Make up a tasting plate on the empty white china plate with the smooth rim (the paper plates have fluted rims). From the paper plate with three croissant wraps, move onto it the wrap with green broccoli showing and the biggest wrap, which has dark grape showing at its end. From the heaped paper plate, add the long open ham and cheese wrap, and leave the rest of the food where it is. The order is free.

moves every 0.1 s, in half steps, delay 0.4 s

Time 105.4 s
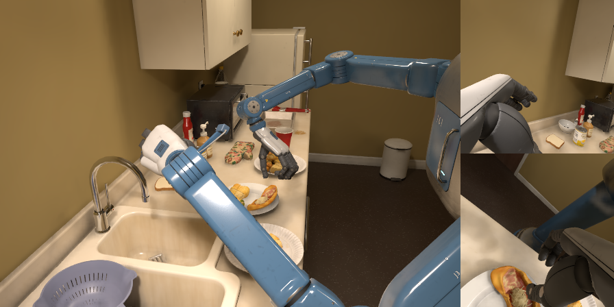C524 R536656555478597493593519468044t522552677i533614649m507620657r481611650l455597629e617564607 L466595464515554582580542458136t521515675i530352677m506351678r482350673l460353646e557633346

R518456538505516511500
R509474520
R503488505501504502500
hold
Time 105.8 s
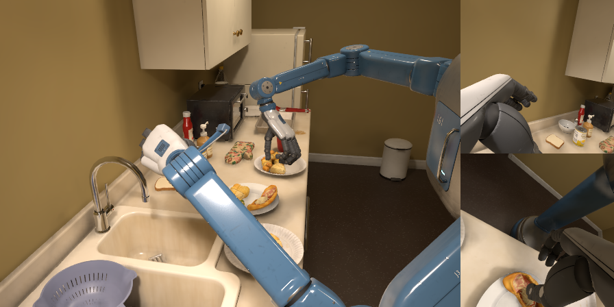C524 R540643567466594501584531455044t522552677i533614649m507620657r481611650l455597629e633559614 L466594464515554582580542458136t521515675i530352677m506351678r482350673l460353646e557633346

hold
L503496496
hold
hold
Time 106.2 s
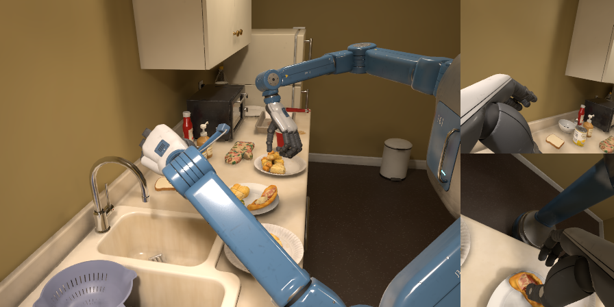C524 R541640570464593504581533451044t522552677i533614649m507620657r481611650l455597629e637558615 L466595464515555582580542458136t521515675i530352677m506351678r482350673l460353646e557633346

R503496496 L503498496
hold
R502496495
hold
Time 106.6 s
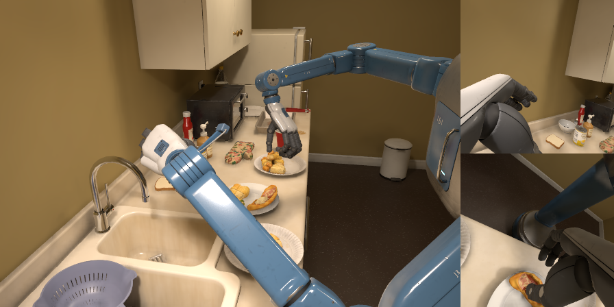C524 R541640570464593504581533452044t522552677i533614649m507620657r481611650l455597629e637558615 L466594464515555582580542457136t521515675i530352677m506351678r482350673l460353646e557633346

hold
hold
Rt500498500i499501503l498500500
Rt499484503i499508516m500503505r500502503l498500501
Rt499461504i498526525m500513513r501510512l501507509
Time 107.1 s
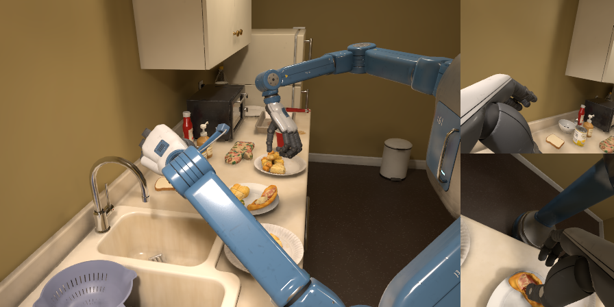C524 R541640570464593504581533452044t522552677i533614649m507620657r481611650l455597629e637558615 L466595464515555582580542458136t521515675i530352677m506351678r482350673l460353646e557633346

Rt500445500i498529521m499522517r501524519l504522518
Rt501453496i498520509m499522513r501530517l502538516
Rt501471494i499502503m499510505r501524508l500540504
Ri499501500m500506502l503523498
Rm500503501r500504500l506505499
Rl505498501
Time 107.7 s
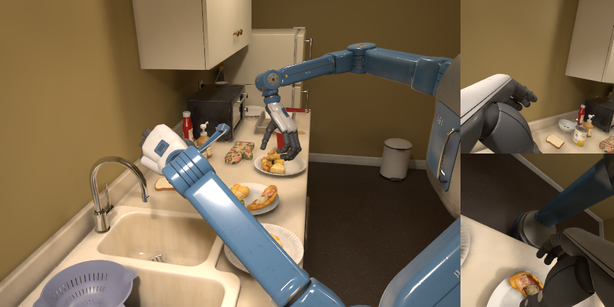C524 R541640570464593504581533452118t521503680i531646676m506639674r482632668l456615646e637558615 L466595464515555582580542458136t521515675i530352677m506351678r482350673l460353646e557633346

Rl501501499
Rl500502499
Rl500501500
hold
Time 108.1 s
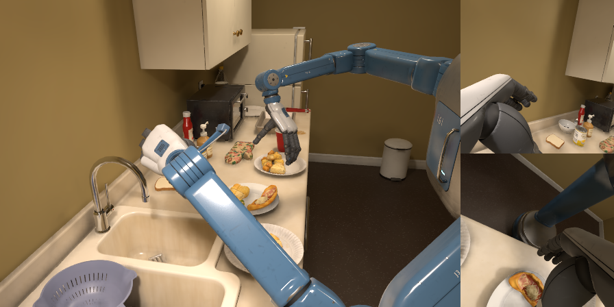C524 R541640570464593504581533452136t522484675i530648677m506649678r482649672l460645647e637558615 L466595464515555582580542458136t521515675i530352677m506351678r482350673l460353646e557633346

Rl500501500
hold
hold
hold
